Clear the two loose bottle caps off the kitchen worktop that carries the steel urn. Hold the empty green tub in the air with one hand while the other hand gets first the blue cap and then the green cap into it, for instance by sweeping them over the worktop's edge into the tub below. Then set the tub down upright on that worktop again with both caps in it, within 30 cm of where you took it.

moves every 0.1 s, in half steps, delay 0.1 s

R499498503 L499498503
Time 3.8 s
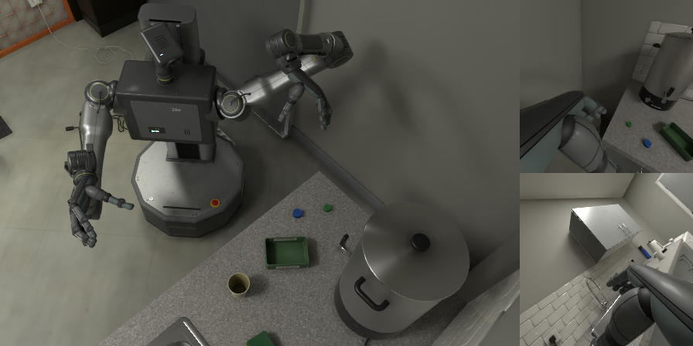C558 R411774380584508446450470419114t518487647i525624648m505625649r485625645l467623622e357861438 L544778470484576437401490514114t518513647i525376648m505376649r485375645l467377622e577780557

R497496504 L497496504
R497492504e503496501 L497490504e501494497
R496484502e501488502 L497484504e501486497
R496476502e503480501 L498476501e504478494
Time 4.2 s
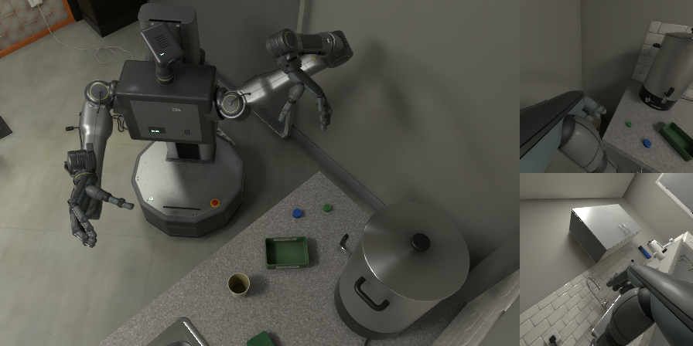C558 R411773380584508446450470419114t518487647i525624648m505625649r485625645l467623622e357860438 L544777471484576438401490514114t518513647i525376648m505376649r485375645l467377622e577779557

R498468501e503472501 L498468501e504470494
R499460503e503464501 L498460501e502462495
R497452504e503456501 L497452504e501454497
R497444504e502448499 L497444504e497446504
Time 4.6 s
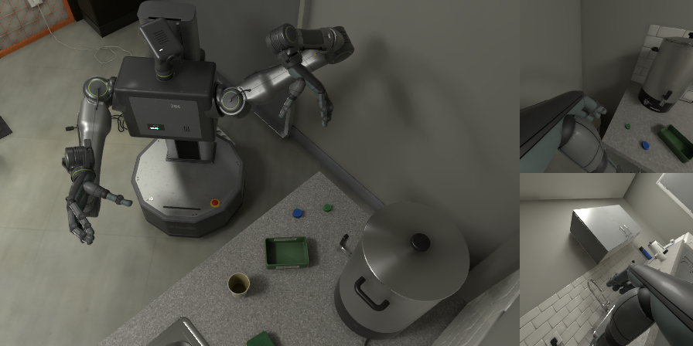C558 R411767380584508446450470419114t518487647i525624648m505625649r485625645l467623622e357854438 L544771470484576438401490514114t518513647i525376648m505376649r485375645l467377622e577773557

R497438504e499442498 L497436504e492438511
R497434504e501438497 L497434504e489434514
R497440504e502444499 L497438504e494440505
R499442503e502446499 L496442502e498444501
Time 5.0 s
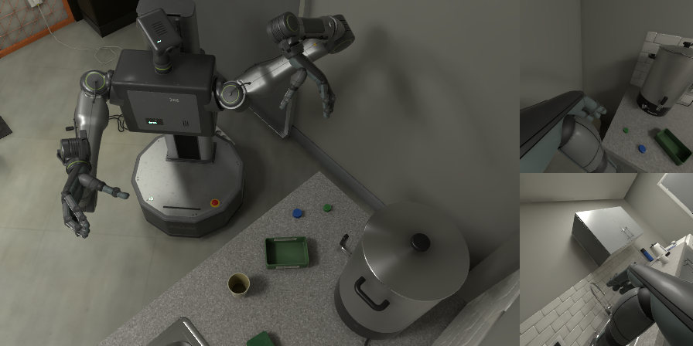C558 R410757380584508446450470419114t518487647i525624648m505625649r485625645l467623622e356844438 L544760471484576438401490514114t518513647i525376648m505376649r485375645l467377622e575762560

R498446501e503450501 L498446501e502448495
R498446501e503450501 L498446501e502450495
R497444504e500450500 L499446503e502450495
R497446504e503452501 L497448504e502450495
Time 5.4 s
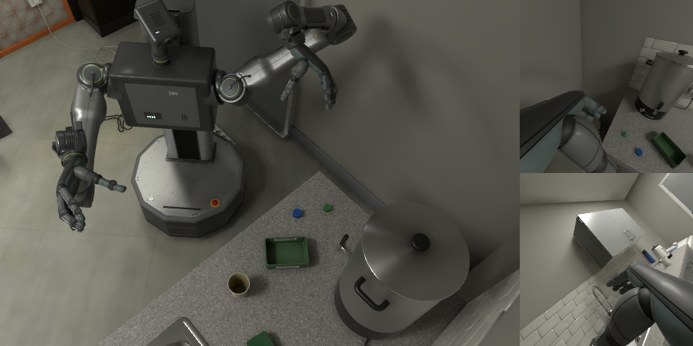C558 R411748380584508446450470419114t518487647i525624648m505625649r485625645l467623622e356834438 L544751470484576438401490514114t518513647i525376648m505376649r485375645l467377622e575753560

R497446504e502450499 L497446504e501448497
R497448504e503452501 L497448504e502450495
R497448504e503452501 L497448504e504452494
R497446504e503450501 L497446504e501448497
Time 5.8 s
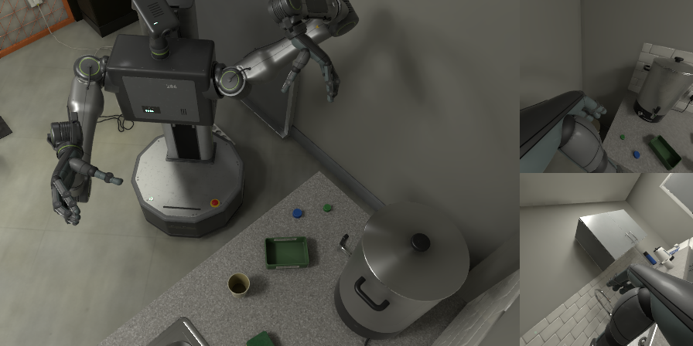C558 R411739380584508446450470419114t518487647i525624648m505625649r485625645l467623622e356826438 L544742470484576438401490514114t518513647i525376648m505376649r485375645l467377622e575744560

R499446503e503450501 L498446501e500448496
R497446504e503450501 L496446502e500448496
R497448504e503452501 L497448504e505450491
R496446502e503450501 L497444504e500448496
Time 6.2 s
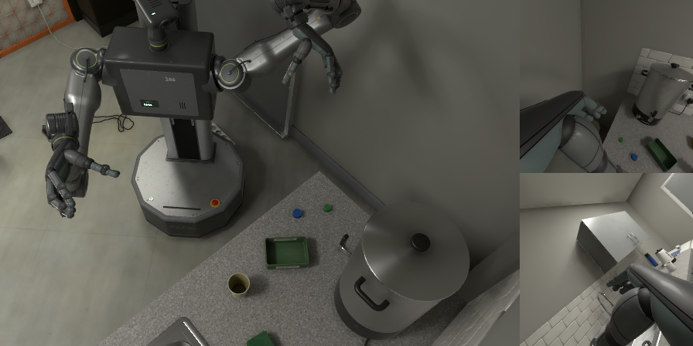C558 R411730380584508446450470419114t518487647i525624648m505625649r485625645l467623622e356817438 L544733470484576438401490514114t518513647i525376648m505376649r485375645l467377622e575735560

R498446501e503450501 L499444503e502448495
R497446504e503450501 L497444504e502448495
R497442504e502448499 L497444504e500446496
R497444504e503448501 L497444504e500446496
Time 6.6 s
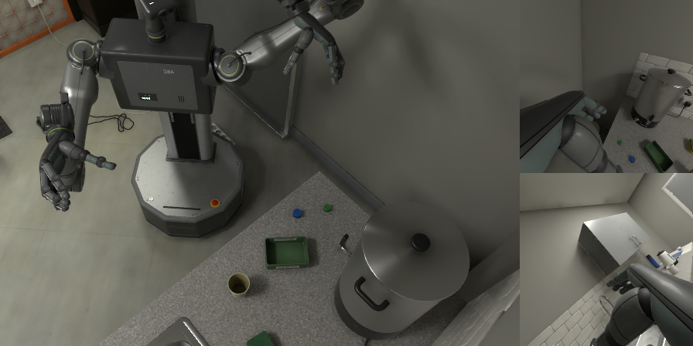C558 R411721380584508446450470419114t518487647i525624648m505625649r485625645l467623622e356808438 L544724470484576438401490514114t518513647i525376648m505376649r485375645l467377622e575726560

R497442504e502446499 L496442502e499444498
R497444504e503448501 L496444502e504448494
R497444504e503448501 L497444504e504446494
R497444504e503448501 L497444504e502446495
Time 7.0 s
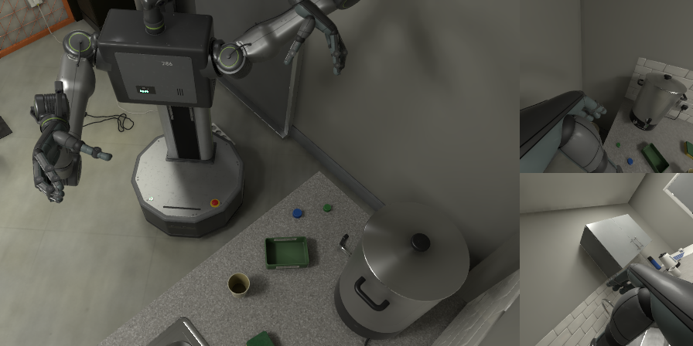C558 R411711380584508446450470419114t518487647i525624648m505625649r485625645l467623622e356798438 L544715470484576438401490514114t518513647i525376648m505376649r485375645l467377622e575717560

R499442503e502446499 L499442503e499444498
R497444504e503448501 L497444504e502448495
R497446504e503450501 L497446504e505450491
R496444502e503448501 L497444504e502446495
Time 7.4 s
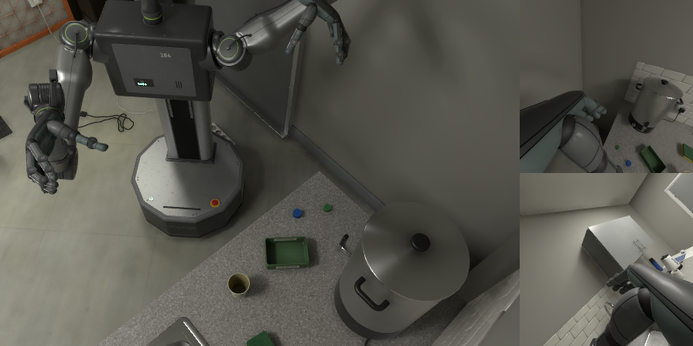C558 R411702380584508446450470419114t518487647i525624648m505625649r485625645l467623622e356789438 L544705470484576438401490514114t518513647i525376648m505376649r485375645l467377622e575708560

R496444502e503448501 L498444501e502446495
R497444504e502446499 L497442504e499446498
R497446504e503450501 L497446504e504450494
R497444504e503450501 L497444504e501448497
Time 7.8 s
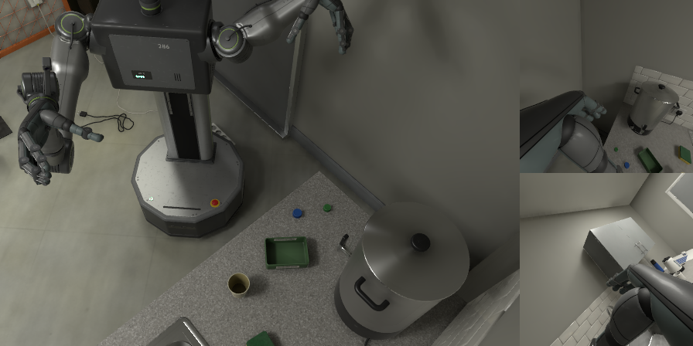C558 R411693380584508446450470419114t518487647i525624648m505625649r485625645l467623622e356780438 L544696470484576438401490514114t518513647i525376648m505376649r485375645l467377622e575698560

R497446504e503450501 L497446504e503450492
R497446504e503450501 L497446504e502448495
R497446504e503450501 L497446504e502448495
R497448504e503452501 L497446504e502450495
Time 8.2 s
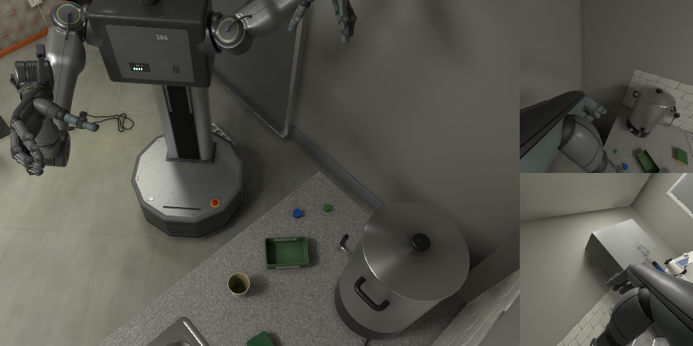C558 R411684380584508446450470419114t518487647i525624648m505625649r485625645l467623622e356771438 L544687470484576438401490514114t518513647i525376648m505376649r485375645l467377622e575689560

R497450504e503454501 L497450504e507454488
R497456504e504460503 L497456504e515462475
R497464504e504468503 L496464502e515470475
R499474503e504478503 L498474501e509478482
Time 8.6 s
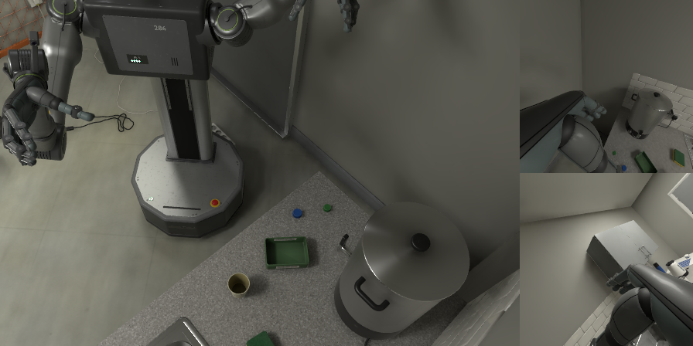C558 R411676380584508446450470419114t518487647i525624648m505625649r485625645l467623622e357763438 L544680470484576437401490514114t518513647i525376648m505376649r485375645l467377622e577682558

R496482502 L498482501e503484492
L497488504e501492497
hold
hold
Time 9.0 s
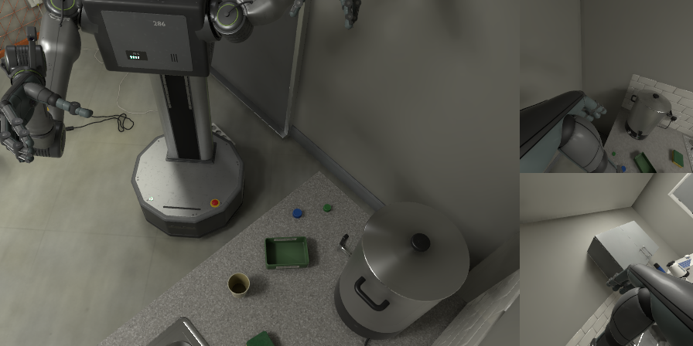C558 R411675380584508446450470419114t518487647i525624648m505625649r485625645l467623622e356761438 L544678470484576438401490514114t518513647i525376648m505376649r485375645l467377622e577680557

hold
hold
R504512503499494503500t500502501i500498501m500498500r500498500l500499501 L487506482501500511500t500498501i500502501m500502500r500502500l500501501
R510528502501488506500t500503501m500499500r500496500l500497501 L476516458500502524500t500497501m500501500r500504500l500503501
R515552499501482513500t500515503i500492502m500494500l500498501 L463530427501500544500t500485503i500508502m500506500l500502501
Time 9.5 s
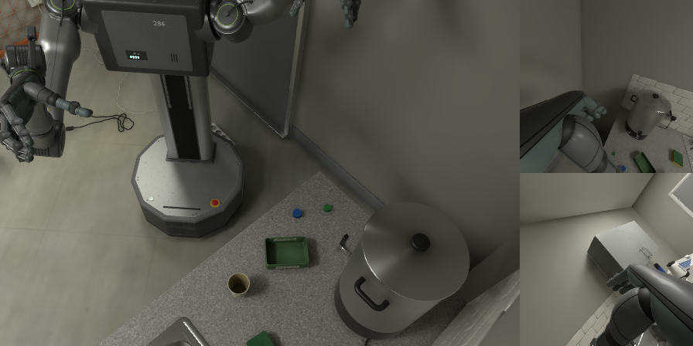C558 R411676380585509447452469418114t518489647i525623649m505624649r485624645l467622623e356763439 L543678469481576438402487514114t518511647i525377649m505376649r485376645l467378623e577679556

R520566495503476516500t500502500i500498500m500497500 L453540405503500558500t500498500i500502500m500503500
R526584494503470521500 L449548391504496571500
R531594495504464522500i500503499 L446550390505492577500i500497499
R533602495503462525500t500497500 L449550396506490579500t500503500
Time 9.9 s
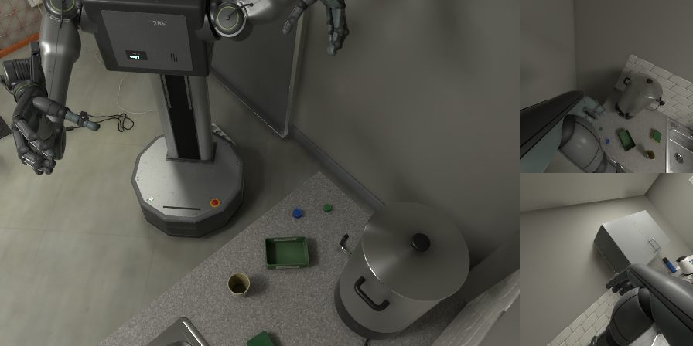C558 R416688379590519460468467411110t518492648i525620649m505620649r485621645l467621624e353770441 L535686452457566439412454512110t518508648i525380649m505380649r485379645l467379624e577678548

R536604496504460527500 L451550399506488579500
R536604496504460527500 L455550404507486581500
R538606496504460527500 L459548407507484581500
R540606495504460527500 L462548410507484581500
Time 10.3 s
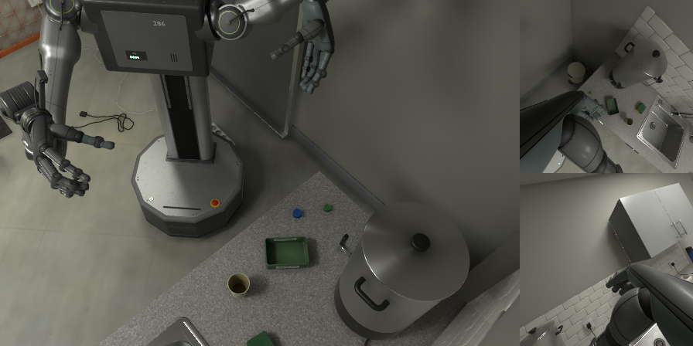C558 R423707379592534482494466406112t518490648i525621649m505620649r485621645l467621624e352777444 L526694434435543437442419504112t518510648i525379649m505380649r485379645l467379624e580682538

R540608495504460527500 L466546412506484579500
R540606497504460527500 L471546419504484580500
R539604497503460525500 L478542424503484578500
R534590497504466522500 L484538437501486568500e534596451
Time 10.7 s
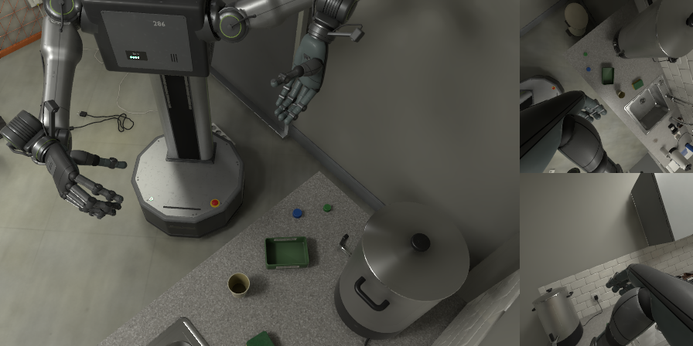C558 R430727379588548504521469407112t518491648i525621649m505620649r485621645l467621624e355780445 L520700418428512431486401498112t518509648i525379649m505380649r485379645l467379624e585692529

R531576496502472519500 L490532450500488557500e514548478
R524562500501476517500 L492526464498488547500e502506495
R521558501501476517500 L494524472497488546500e498494501
R522562501501476517500 L501528473498488547500e505518496
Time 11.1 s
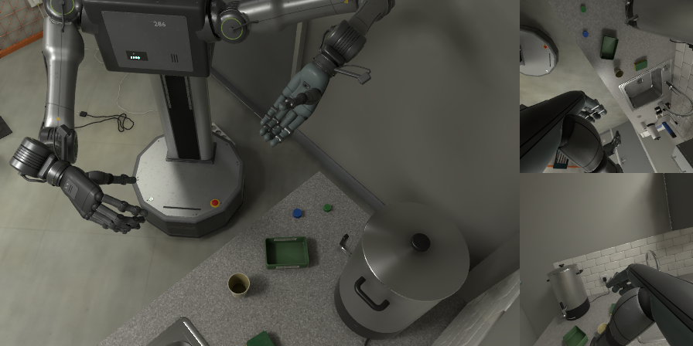C558 R435741378580557520541474413112t518491648i525621649m505620649r485621645l467621624e359779445 L519705407434487426520402499112t518509648i525379649m505380649r485379645l467379624e587697526

R528568498502474519500 L508532470497486550500e525580482
R535580495503472521500 L515538466496484557500
R540592495504468522500 L519546465493480565500
R542598496503466525500 L521550466494476571500
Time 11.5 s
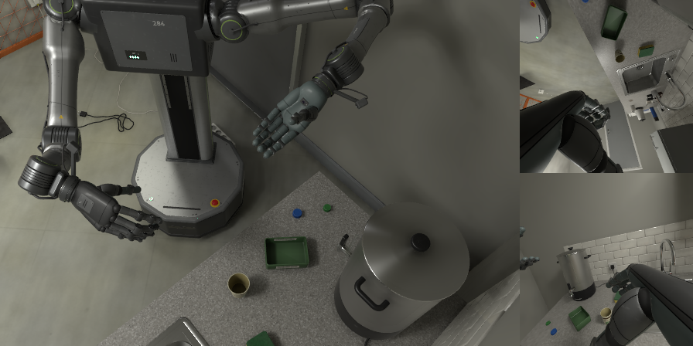C558 R440754378568565533557480420112t518491648i525621649m505620649r485621645l467621624e365776444 L520710400448467421550413504112t518509648i525379649m505380649r485379645l467379624e591712523

R541602498503464525500 L524552471494474571500
R539596497502466523500 L525554477494472571500
R535588499501468522500 L527558483495470571500
R530576499500472520500 L527562487497466570500
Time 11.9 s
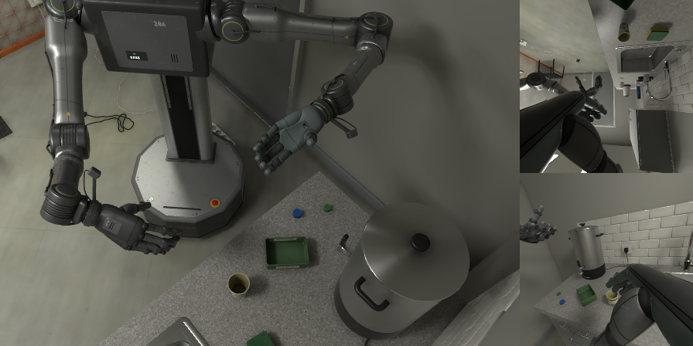C558 R447772378550572547575491434112t518491648i525621649m505620649r485621645l467621624e374767441 L526718394480447418579442518112t518509648i525379649m505380649r485379645l467379624e594742519

R525562502501478517500 L528568489500464571500
R517544503500484513500 L526574490504464569500
R509524505 L520578491506464570500
L515580489510464568500
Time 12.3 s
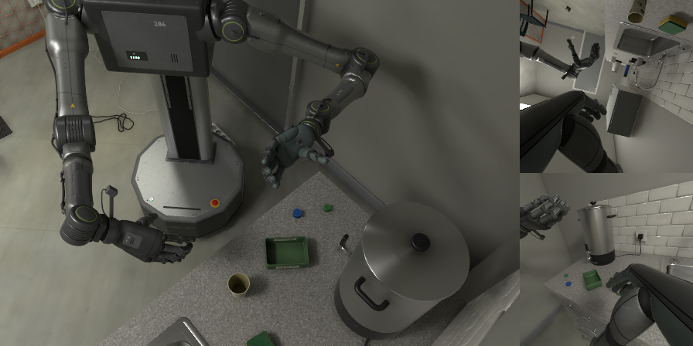C558 R451783378536576554583499445112t518491648i525621649m505620649r485621645l467621624e380755440 L533731391520447418591479536112t518509648i525379649m505380649r485379645l467379624e586774515

L507584486513464567500
L502588481517464565500
L493596477522466565500
L488600470527466567500
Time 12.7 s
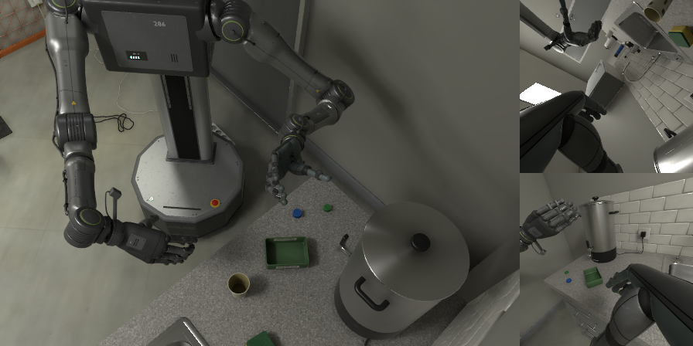C558 R451784377535577554584500445112t518491648i525621649m505620649r485621645l467621624e381755440 L537747388555469423583510555112t518509648i525379649m505380649r485379645l467379624e567803507

L480606467531466567500
L474608464535466565500
L468610464538464562500
L465610463540464561500
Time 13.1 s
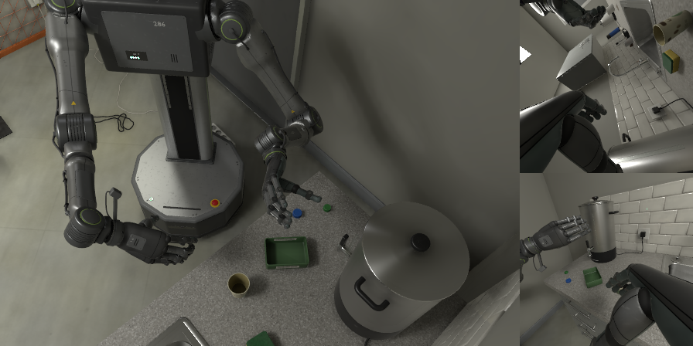C558 R451784377535577554584500445112t518491648i525621649m505620649r485621645l467621624e381755440 L536767382575508434562528574112t518509648i525379649m505380649r485379645l467379624e542818494

L461608468541462558500
L459606473542460556500
L454602482542456553500
L451594490543454549500
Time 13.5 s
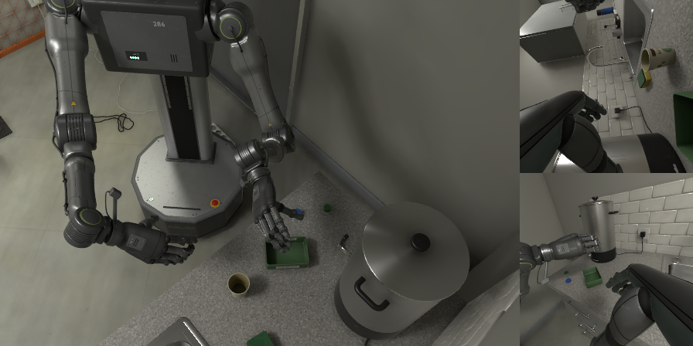C558 R451784377535577554584500445112t518491648i525621649m505620649r485621645l467621624e381755440 L530789377577548459533524591112t518509648i525379649m505380649r485379645l467379624e520821480

L448578498540454543500
L452562505534456535500
L458542509527464525500
L468528511521474517500
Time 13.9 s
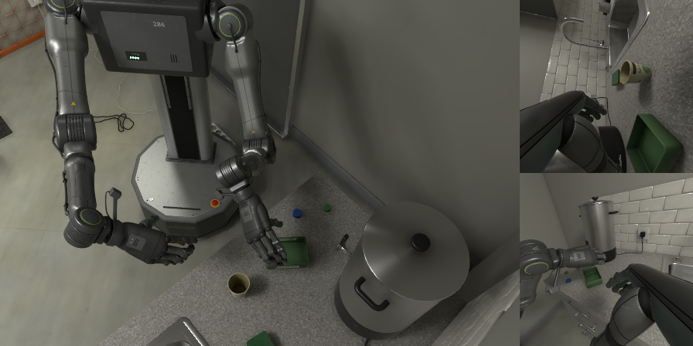C558 R451784377535577554584500445112t518491648i525621649m505620649r485621645l467621624e381755440 L521804378569572492503507600112t518509648i525379649m505380649r485379645l467379624e506817469

L479512508511486510500
hold
L497498504501498502500
hold
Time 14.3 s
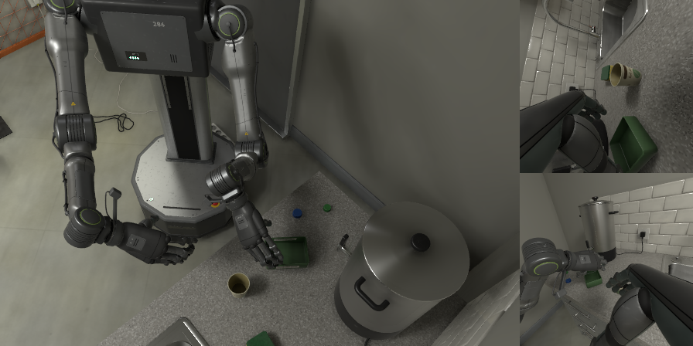C558 R451784377535577554584500445112t518491648i525621649m505620649r485621645l467621624e381755440 L518807379564576503494500600112t518509648i525379649m505380649r485379645l467379624e504815466

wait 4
L497496504
L497494504
hold
hold
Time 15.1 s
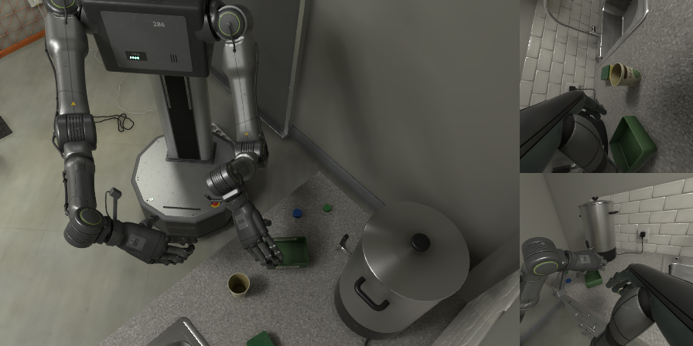C558 R451784377535577554584500445112t518491648i525621649m505620649r485621645l467621624e381755440 L518807380564577504494500600112t518509648i525379649m505380649r485379645l467379624e504815466

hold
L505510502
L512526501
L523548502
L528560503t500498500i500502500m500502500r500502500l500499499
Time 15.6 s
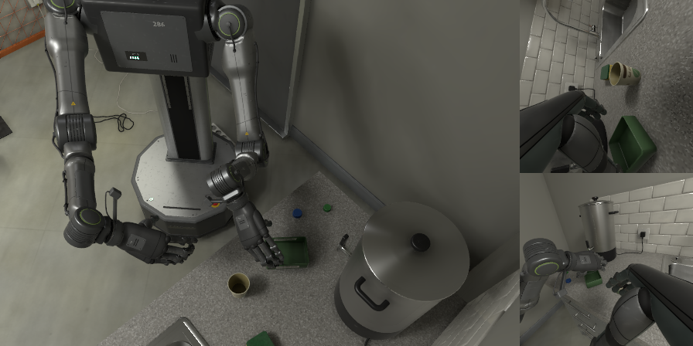C558 R451784377536577554584500445112t518491648i525621649m505620649r485621645l467621624e381755440 L519809380564577504494500600112t518509648i525379649m505380649r485379645l467379624e505817468

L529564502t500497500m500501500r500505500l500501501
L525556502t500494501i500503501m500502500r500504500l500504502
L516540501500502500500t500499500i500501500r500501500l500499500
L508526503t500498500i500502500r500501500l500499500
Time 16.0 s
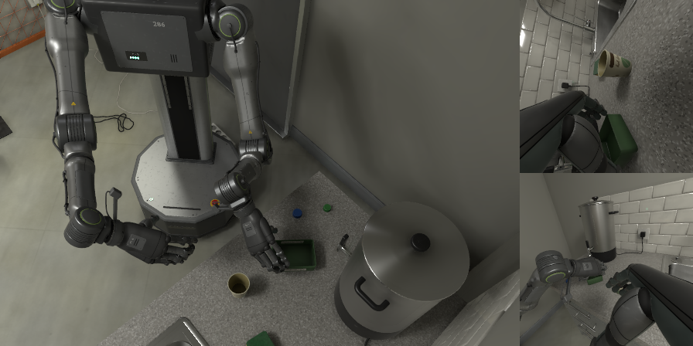C558 R451784377535577554584500445112t518491648i525621649m505620649r485621645l467621624e381755440 L524820379564576504494500600105t518505649i525382650m505381649r485383645l467382625e508820473

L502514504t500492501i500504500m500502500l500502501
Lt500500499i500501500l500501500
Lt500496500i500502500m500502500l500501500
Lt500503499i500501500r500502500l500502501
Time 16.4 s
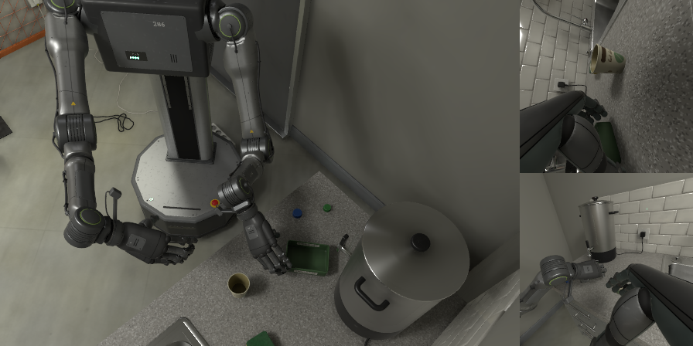C558 R451784377536577554584500445112t518491648i525621649m505620649r485621645l467621624e381755440 L525823380564577504495500600099t518501648i525385650m505383649r485384645l467384626e509821475

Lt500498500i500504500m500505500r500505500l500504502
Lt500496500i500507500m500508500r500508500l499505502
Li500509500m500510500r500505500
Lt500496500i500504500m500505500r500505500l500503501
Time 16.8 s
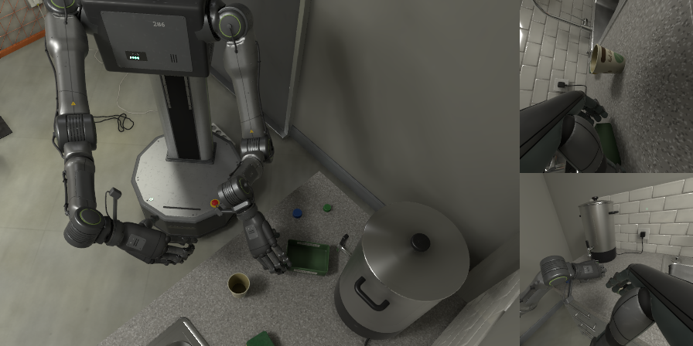C558 R451784377535577554584500445112t518491648i525621649m505620649r485621645l467621624e381755440 L525823380564577504495500600090t518499648i525392650m505390649r485390645l467390629e509821475

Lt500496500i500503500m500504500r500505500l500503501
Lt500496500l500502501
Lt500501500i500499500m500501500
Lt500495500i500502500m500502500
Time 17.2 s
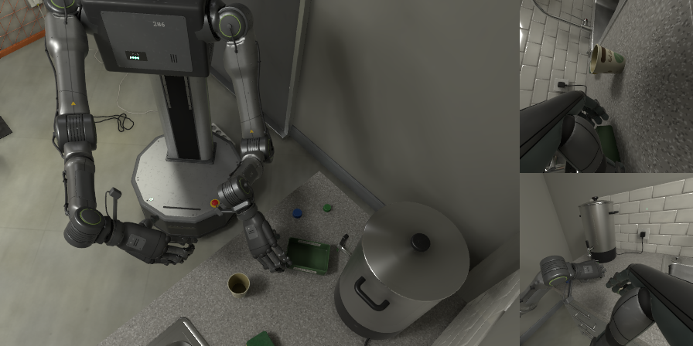C558 R451784377535577554584500445112t518491648i525621649m505620649r485621645l467621624e381755440 L525823380564577504495500600081t518494648i525396650m505395649r485395645l467393630e509821475

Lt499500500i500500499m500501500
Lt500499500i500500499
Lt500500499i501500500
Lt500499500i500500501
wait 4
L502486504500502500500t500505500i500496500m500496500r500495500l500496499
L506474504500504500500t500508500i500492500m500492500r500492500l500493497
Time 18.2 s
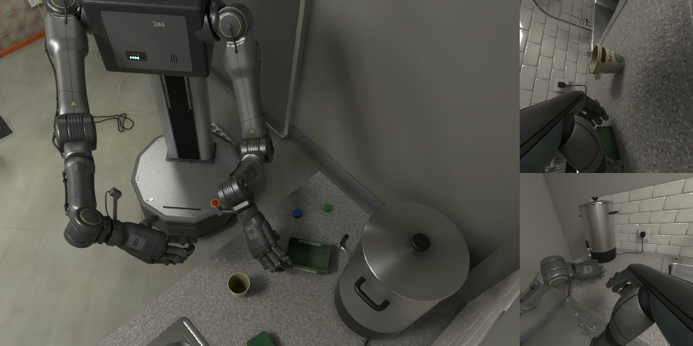C558 R451784377535577554584500445112t518491648i525621649m505620649r485621645l467621624e381755440 L525823380564577504495500600079t518492648i525396650m505396649r485396645l467393630e509821475

L511456504499508498500t500511500i500490500m500489500r500490500l500491496
L515446504499510498500t500511500i500490500m500489500r500490500
L519440507500514500500t500509500i500492500m500491500r500491500l499493497
L521440508500518500500l499493497
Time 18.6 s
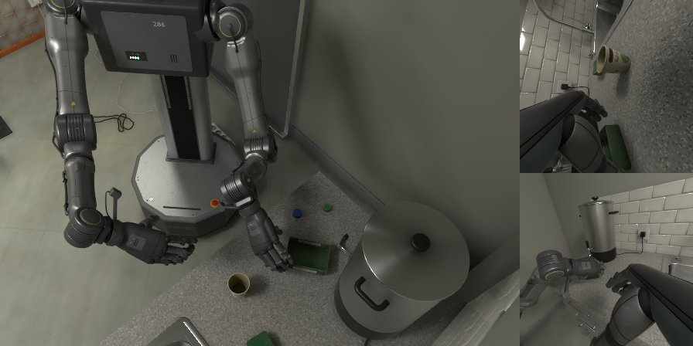C558 R451784377536577554584500445112t518491648i525621649m505620649r485621645l467621624e381755440 L527816380565576500500500600106t518506648i525382650m505383649r485382645l468388628e514818473

L526448508500522500500l499493497
L526458508500524500500
L525472506500522500500
L519482507500520500500
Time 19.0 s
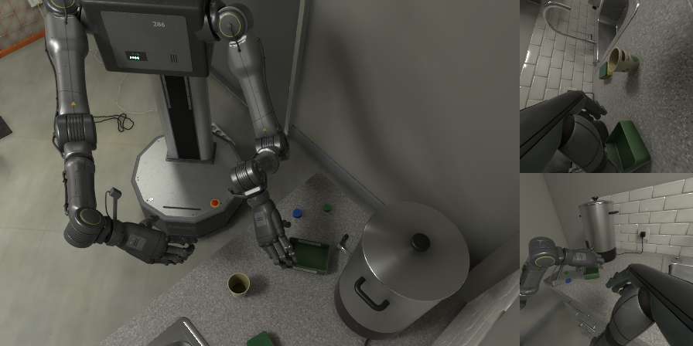C558 R451784377536577554584500445112t518491648i525621649m505620649r485621645l467621624e381755440 L531808380564576492513500599112t518509648i525380650m505379649r485379645l467381624e526814474

L511490506
hold
hold
hold
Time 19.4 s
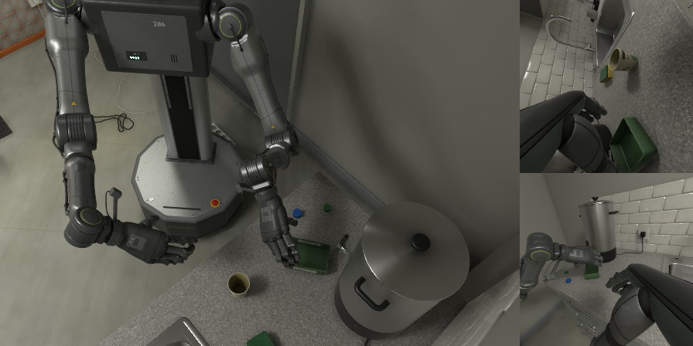C558 R451784377536577554584500445112t518491648i525621649m505620649r485621645l467621624e381755440 L533807380564576487520500598112t518509648i525380650m505379649r485379645l467381624e530813475

hold
hold
L507510501
L513526499498502501500
L523548498
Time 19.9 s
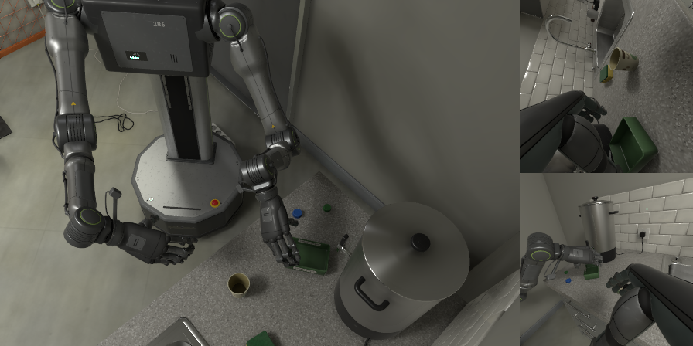C558 R451784377536577554584500445112t518491648i525621649m505620649r485621645l467621624e381755440 L534808380563576487520500598112t518509648i525380650m505379649r485379645l467381624e531813476

L529562495499502503500t500498500i500499500m500501500r500502500l500501501
L531564496t500496500i500503500m500505500r500504500l500502501
L527556496i500503500r500504500l500502501
L517540499500502500500t500498500i500501499m500503500
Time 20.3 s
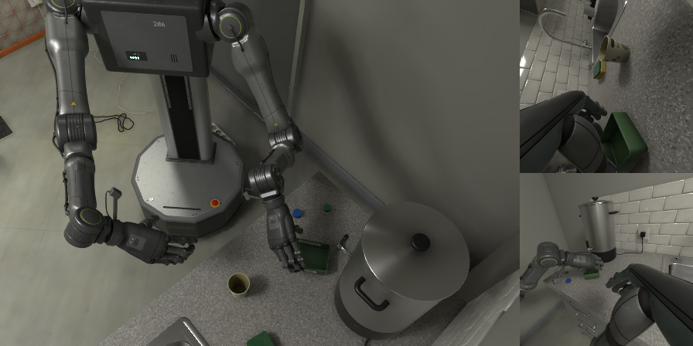C558 R451784377535577554584500445112t518491648i525621649m505620649r485621645l467621624e381755440 L540819379562577487521500598103t518505648i525386651m505383649r485382645l467382625e534816482

L509528500i500496498
Lt500498500i500491498
Lt500493501i500494499m500502500
Lt500501500i500493498m499500500
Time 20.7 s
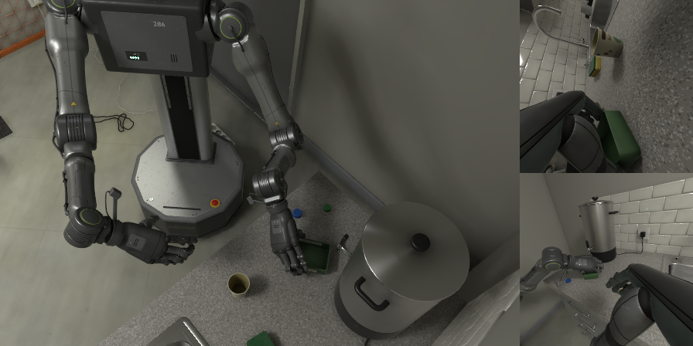C558 R451784377536577554584500445112t518491648i525621649m505620649r485621645l467621624e381755440 L541823379562577486521500598101t518502648i525382650m505384649r485383645l467383625e534817484

L499498503t500501500i500500499m500501500r500502500l500502501
Lt500498499i500505499m500504500r500505500l500504502
Lt500493500i500509500m500508500r500508500l500507503
Lt500490500i500509500m500510500r500510500l500508503
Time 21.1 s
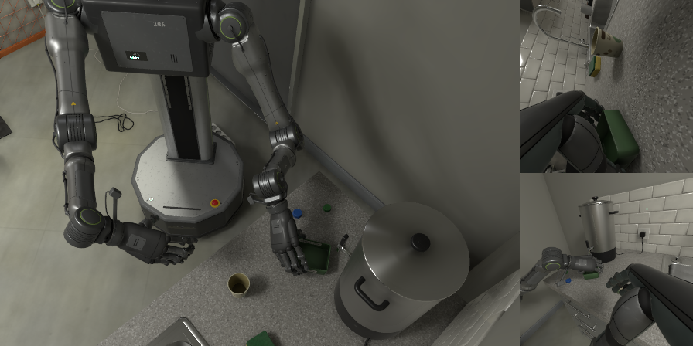C558 R451784377535577554584500445112t518491648i525621649m505620649r485621645l467621624e381755440 L541823379562577486521500598093t518499648i525387649m505389649r485388645l467387627e534817484

Lt500495500i500509500m500505500r500505500l500504501
Lt500501500i500503500m500499500r500504500l500503501
Lt500496500i500499500m500501500
Lt500487501i500502501m500503500
Lt500480500i500507500m500505499
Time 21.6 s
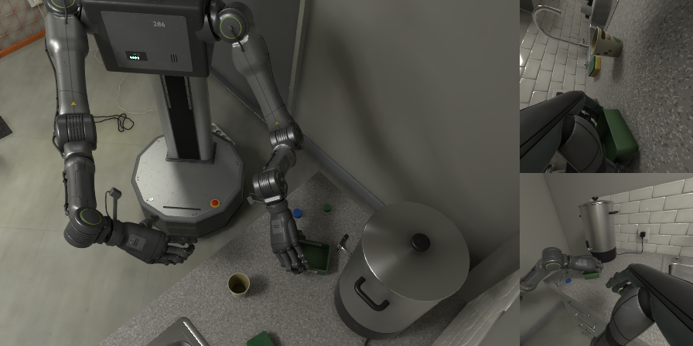C558 R451784377535577554584500445112t518491648i525621649m505620649r485621645l467621624e381755440 L541823379562577486521500598087t518496648i525391650m505391649r485396645l467393630e534817484

Lt500481500i500509501m500507500
Li500510500r500501500l500501500
Lm500509500
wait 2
L497484504
L497470504
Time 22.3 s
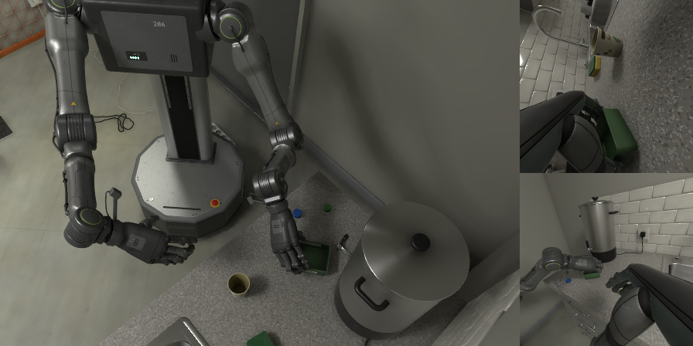C558 R451784377535577554584500445112t518491648i525621649m505620649r485621645l467621624e381755440 L541823379562577486521500598085t518494648i525392649m504391649r485396645l467394630e534817484

L493454508500506500500
L484448514500512500500
L473450523500524500500
L465456534500532500500
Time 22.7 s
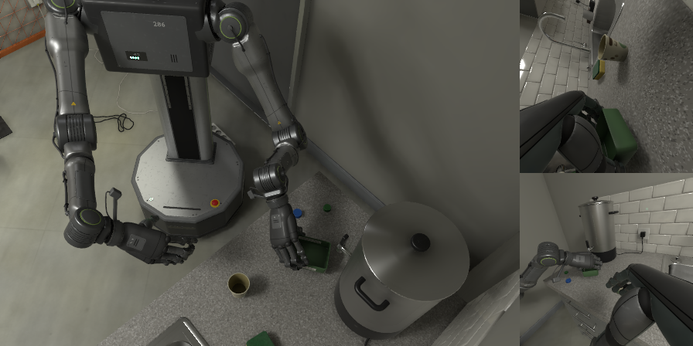C558 R451784377535577554584500445112t518491648i525621649m505620649r485621645l467621624e381755440 L539815380561577482528500596085t518494648i525392649m504392649r485396645l467394630e538814483

L458464542500540500500
L451470545498544501500
L449476546500546500500
L446478545500548500500
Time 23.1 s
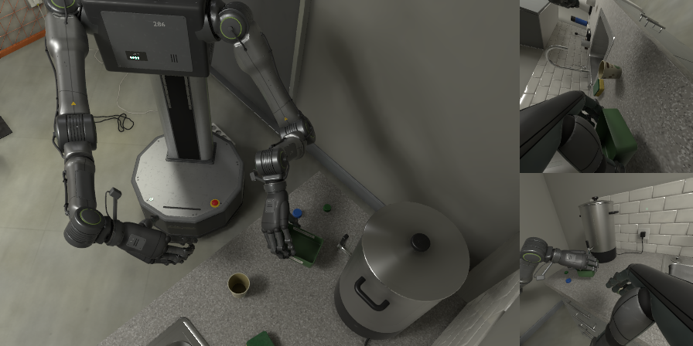C558 R451784377535577554584500445112t518491648i525621649m505620649r485621645l467621624e381755440 L531810386555576467550501586085t518494648i525392649m504392649r485396645l467394630e545813489

L446478541500548500500
L442478536501548502500
L438480529501548502500
L437480525501548502500
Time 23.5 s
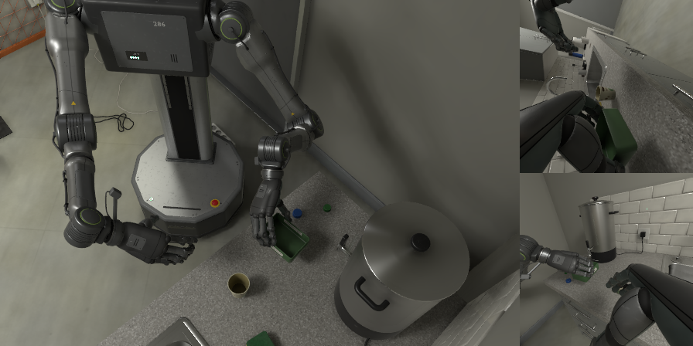C558 R451784377535577554584500445112t518491648i525621649m505620649r485621645l467621624e381755440 L521807392544576453573500569085t518494648i525392649m504392649r485396645l467394630e552810493

L435480522500548500500
L437480521500550500500
L437480521501550502500
L437480521501548502500
